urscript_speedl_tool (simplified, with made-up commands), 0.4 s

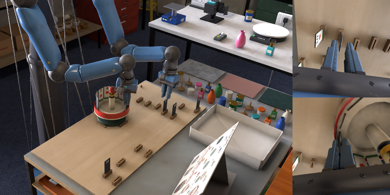R -41 946 1427, 1 99 10, -99 0 12, 6. L 152 945 1497, -6 99 -8, -80 1 60, 18. Base. Camera 1066, 3 54 84, 100 -6 0

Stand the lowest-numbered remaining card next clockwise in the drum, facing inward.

right: speedl(in_tool([0.000, 0.000, 0.001, 0.00, 0.00, 0.00]), a=5)
right: rq_move(205)
left: speedl(in_tool([-0.013, -0.002, 0.112, -0.02, -0.02, 0.00]), a=5)
left: rq_move(205)
set_base([0.000, 0.000, 0.000])
